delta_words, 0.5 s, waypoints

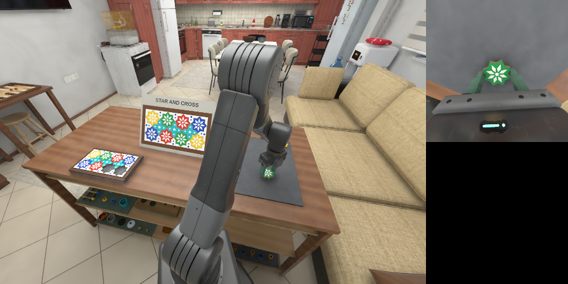R 256 596 495, 0 100 0, 91 0 42, 58. Base. Camera 633, 0 64 77, 100 0 0

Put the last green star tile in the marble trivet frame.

R left 66 up 40 away 2 cw 2 close 10 B500500500
